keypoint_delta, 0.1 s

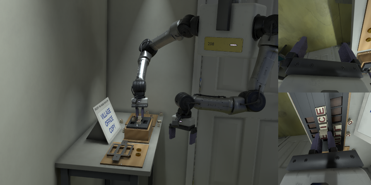R 22 502 1830, 5 99 -12, -99 7 13, 19. L 212 474 1352, 0 100 0, -79 0 62, 94. Base. Camera 612, 1 19 98, 100 -3 0

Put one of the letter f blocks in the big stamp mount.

R500502501482501502519499497 B500500500
